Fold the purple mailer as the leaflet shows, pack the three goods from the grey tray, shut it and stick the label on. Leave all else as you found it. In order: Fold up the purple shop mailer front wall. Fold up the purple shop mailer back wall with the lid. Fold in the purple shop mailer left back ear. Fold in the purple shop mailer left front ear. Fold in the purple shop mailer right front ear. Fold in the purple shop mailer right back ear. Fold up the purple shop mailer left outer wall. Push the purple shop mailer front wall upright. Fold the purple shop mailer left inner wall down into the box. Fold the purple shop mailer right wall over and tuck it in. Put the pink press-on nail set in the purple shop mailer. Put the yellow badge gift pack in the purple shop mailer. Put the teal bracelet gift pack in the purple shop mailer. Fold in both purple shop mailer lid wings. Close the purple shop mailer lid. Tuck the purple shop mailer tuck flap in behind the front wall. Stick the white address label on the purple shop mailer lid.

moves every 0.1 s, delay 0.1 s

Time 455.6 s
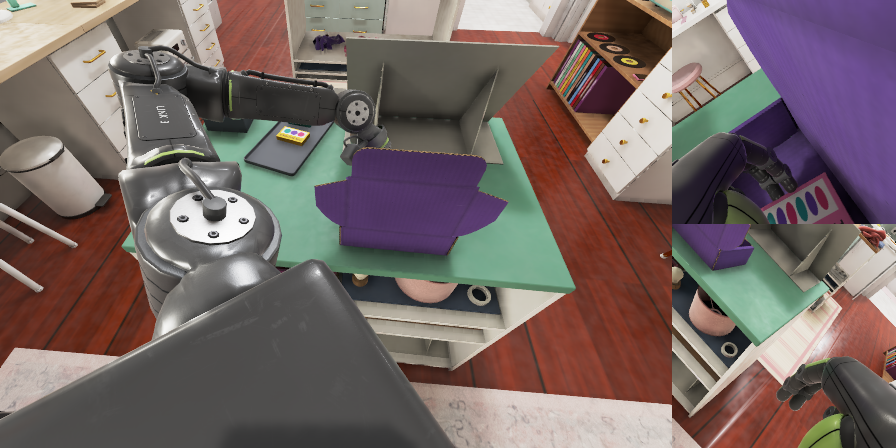C552 R633577251500600500485500599066t515506624i524588626m506587625r490540566l478539560e610545160 L532613347496598483402500521051t516497624i524431625m506431626r490457556l478458551e439551351 E558552

L499509499
L499510499
L500509499
L500505499
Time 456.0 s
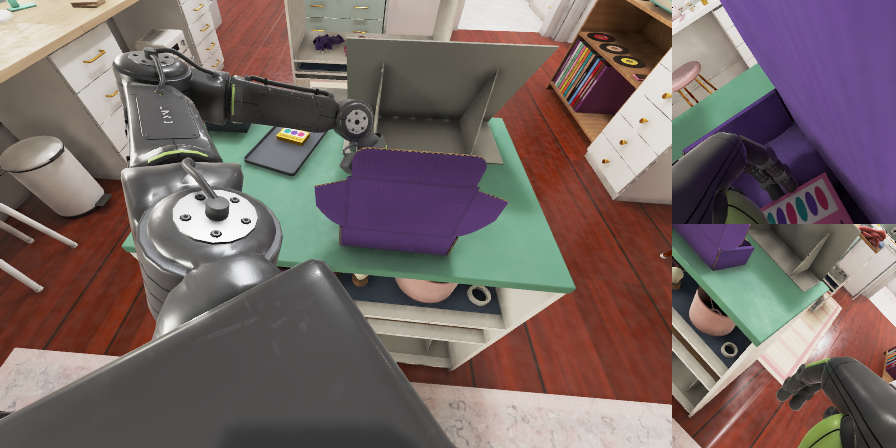C552 R633577251500600500485500599066t515506624i524588626m506587625r490540566l478539560e610545160 L532617346496598483402500521051t516497624i524431625m506431626r490457556l478458551e440552351 E558552

L500502500
hold
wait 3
L500500499
hold
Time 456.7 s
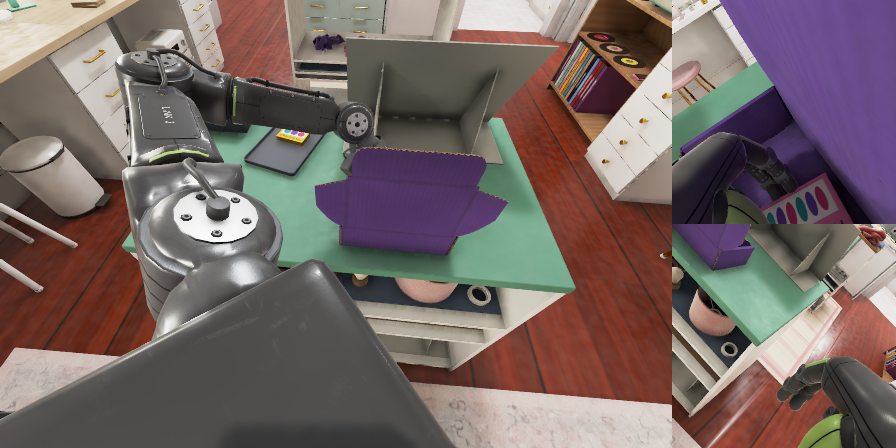C552 R633577251500600500485500599066t515506624i524588626m506587625r490540566l478539560e610545160 L532617347496599483402500521051t516497624i524431625m506431626r490457556l478458551e440552351 E558552

hold
L500501499
hold
hold
Lt500490500i499505499m500505498
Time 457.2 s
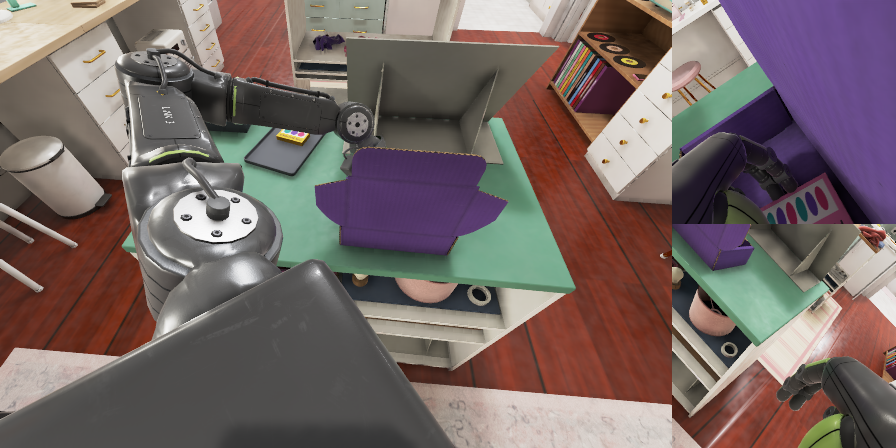C552 R633577251500600500485500599066t515506624i524588626m506587625r490540566l478539560e610545160 L533617346496599483402500521051t516497624i524431625m506431626r490457556l478458551e440552351 E558552

Lt501500500i500501500m500501500
Lt500502500i500498500m500498500
Lt500504500i500495500m500495500
Lt499508500i500483500m500483500r500501502l500501501
Li500480500m500480500r500503503l501502505
Lt500501500i500485499m500485499r500502506l500501503
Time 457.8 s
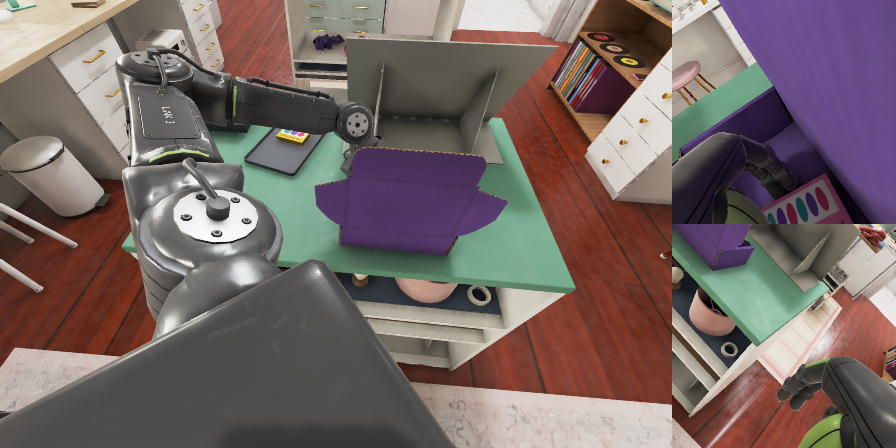C552 R633577251500600500485500599066t515506624i524588626m506587625r490540566l478539560e610545160 L533617346496599483402500521063t516503624i524424626m507424626r490458556l478458551e440552351 E558552

Lt500494500i500494499m500494499r500501504l501501505
Lt500491501l501501504
Lt500493500r500500502
Lr500500502l500501502
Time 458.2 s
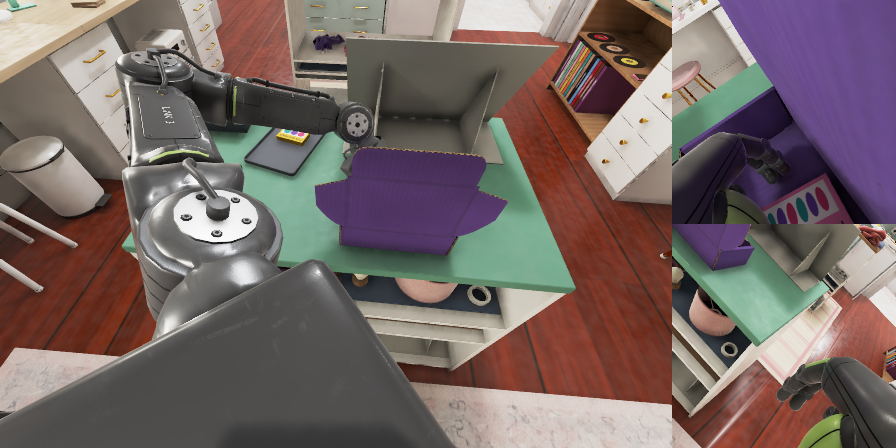C552 R633577251500600500485500599066t515506624i524588626m506587625r490540566l478539560e610545160 L533617346496599483402500521076t515501624i524410625m507410625r490460562l478460557e440552351 E558552

Lr500500502
Lr500500502l500500501
Lr500500502
L500495499r500500502
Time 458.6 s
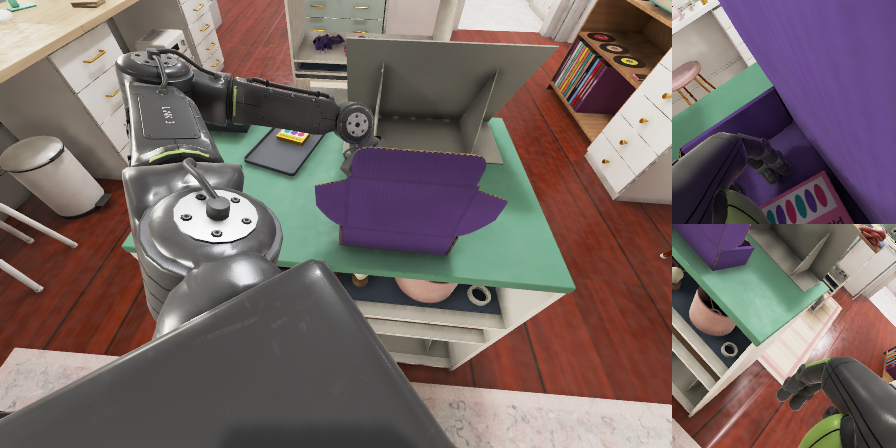C552 R633577251500600500485500599066t515506624i524588626m506587625r490540566l478539560e610545160 L533617346496599483402500521072t516497624i524410625m507410625r490460564l478461559e440552351 E558552

L500486499
L499478500
L498473500
L496468502
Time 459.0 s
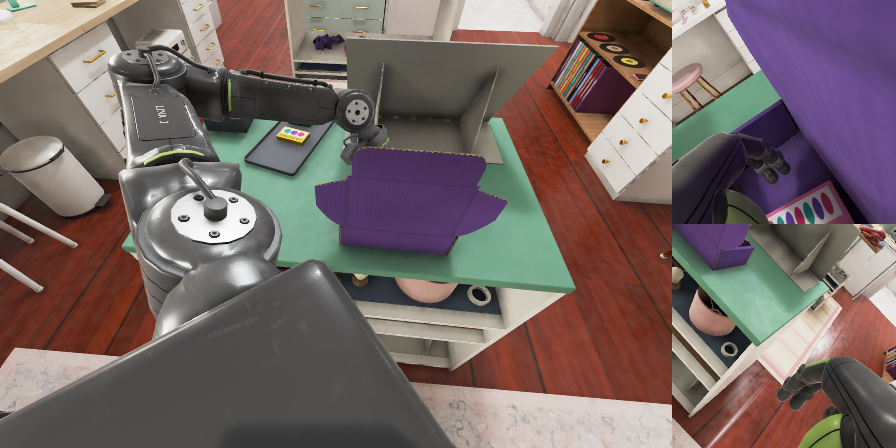C552 R633577251500600500485500599066t515506624i524588626m506587625r490540566l478539560e610545160 L532610346497599483402500521072t515497624i524410625m507410625r490460566l478461559e439551351 E558552

L493462503
L486465504500499500500
L475475506500497500500
L465486507500495500500e471496479
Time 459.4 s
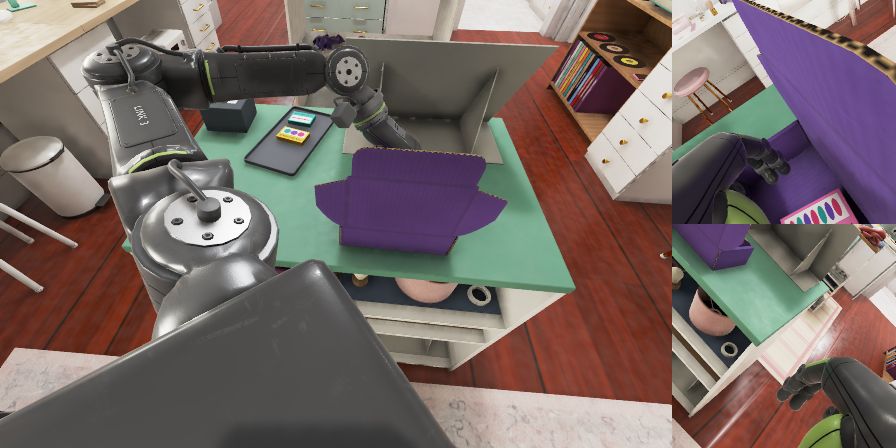C552 R633577251500600500485500599066t515506624i524588626m506587625r490540566l478539560e610545160 L528595348497599484402500520072t515497624i524410625m507410625r490460566l478461559e435549348 E558552

L457494508500494500500
L453499508499494500500
L452502508499494501500
L460502515500491501500
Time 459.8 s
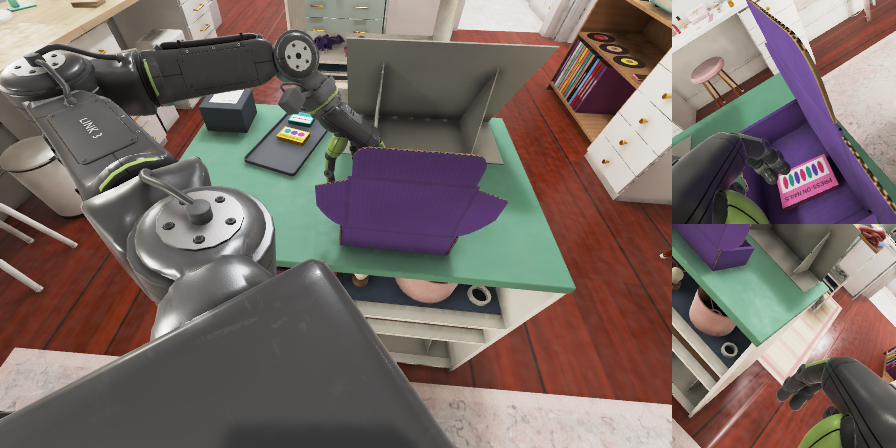C552 R633577251500600500485500599066t515506624i524588626m506587625r490540566l478539560e611545160 L509593352499598483401501511072t515497624i524410625m507410625r490460566l478461559e421547336 E558552

L473503526500486501500
L483504533500483500500
L486505535500482500500
L486505535500481501500
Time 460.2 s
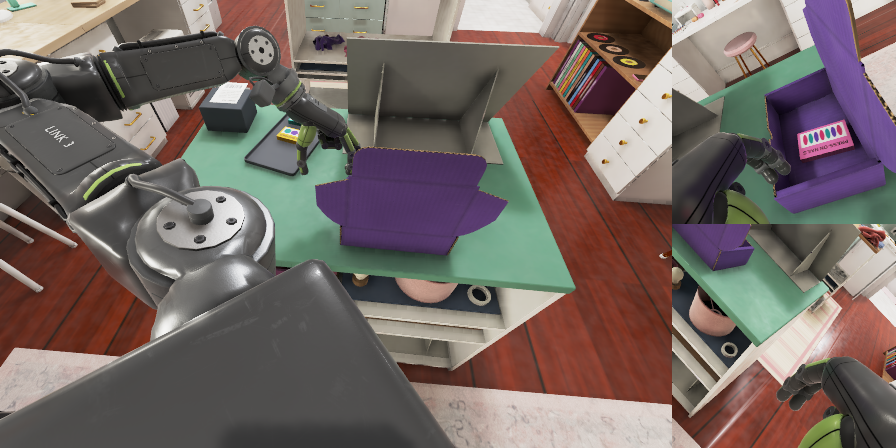C552 R633577251500600500485500599066t515506624i524588626m506587625r490540566l478539560e611545160 L497594365503598483401501486072t515497624i524410625m507410625r490460566l478461559e413544327 E558552

L485505535500481501500e499502499
L485504535501482500500e499502499
L485504535501482500500
L485505534501482501500
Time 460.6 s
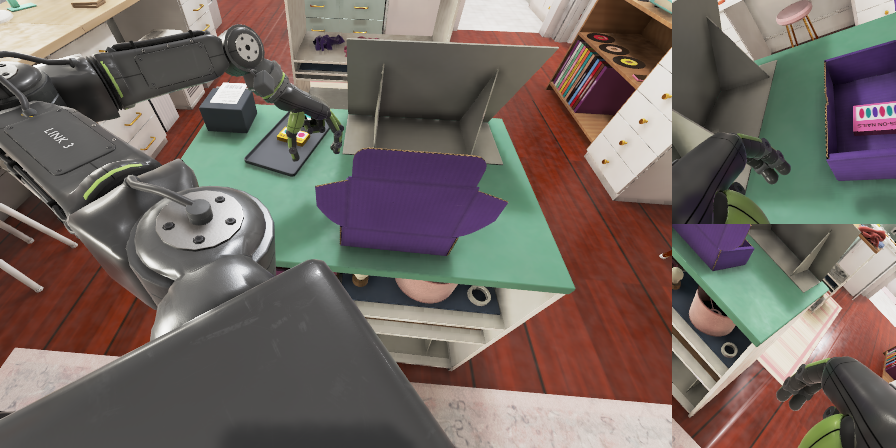C552 R633577251500600500485500599066t515506624i524588626m506587625r490540566l478539560e611545160 L491596379507598484407500462072t515497624i524410625m507410625r490460566l478461559e413545326 E558552

L486504534501482501500
L486504535500481500500
L485504535500481500500
L485504534501482501500
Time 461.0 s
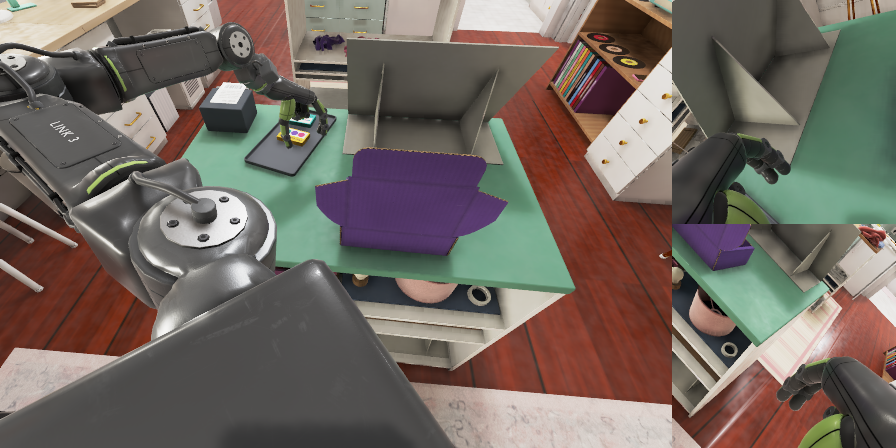C552 R633577251500600500485500599066t515506624i524588626m506587625r490540566l478539560e611545160 L484597394511598486422500438072t515497624i524410625m507410625r490460566l478461559e415544328 E558552

L486504534501482501500
L486504534501482500500
L485504534501482500500
L485504534501481500500
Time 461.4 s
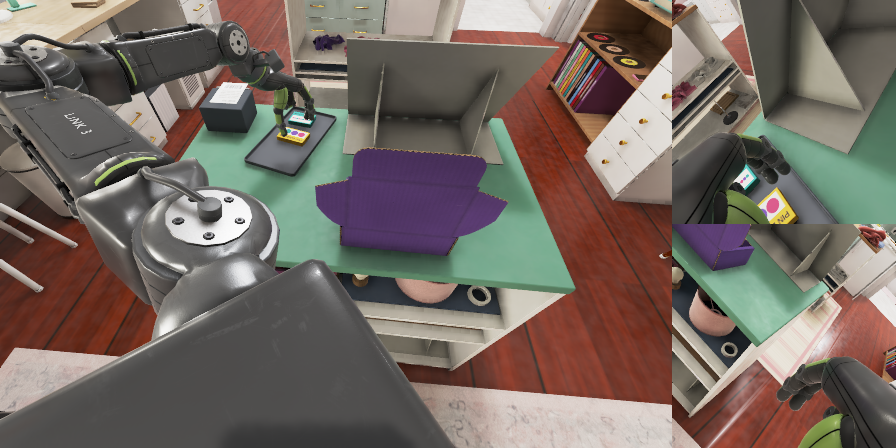C552 R633577251500600500485500599066t515506624i524588626m506587625r490540566l478539560e611545160 L478599410514598489441500419072t515497624i524410625m507410625r490460566l478461559e418543332 E558552

L486504534501481501500
L489503526501486501500
L495502512
L499501502500498500500
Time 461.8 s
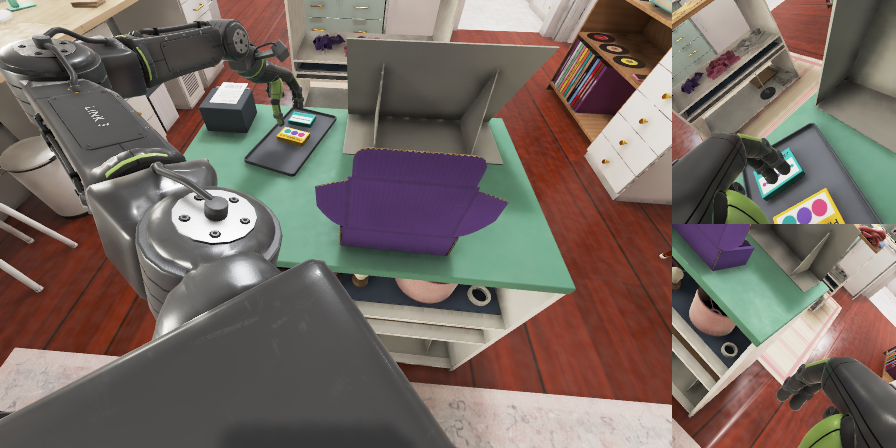C552 R633577251500600500485500599066t515506624i524588626m506587625r490540566l478539560e611545160 L472600423516598493462500408072t515497624i524410625m507410625r490460566l478461559e422543336 E558552

hold
hold
L500517500
L500533501
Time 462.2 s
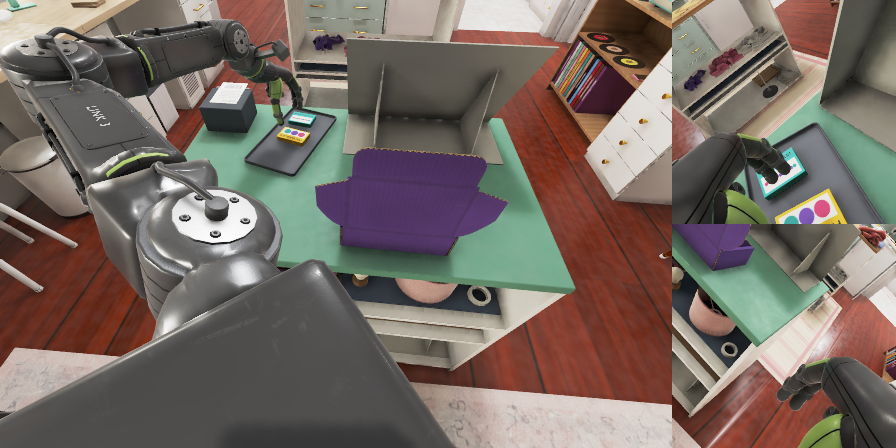C552 R633577251500600500485500599066t515506624i524588626m506587625r490540566l478539560e611545160 L472601423516598493463500407072t515497624i524410625m507410625r490460566l478461559e422543337 E558552

L500534501
L500527500
L500522499
L500518499
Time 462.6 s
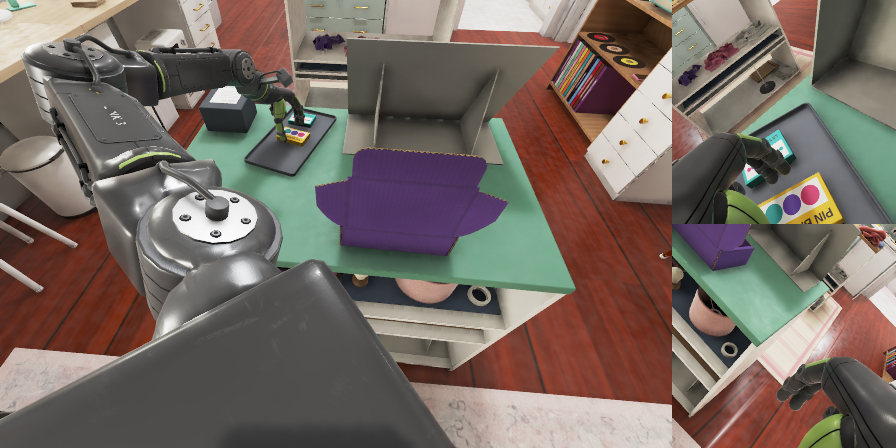C552 R633577251500600500485500599066t515506624i524588626m506587625r490540566l478539560e611545160 L472614423516598493462499407072t515497624i524410625m507410625r490460566l478461559e425545339 E558552

L500511499
hold
hold
Lt500495500i500507500m500505500
hold
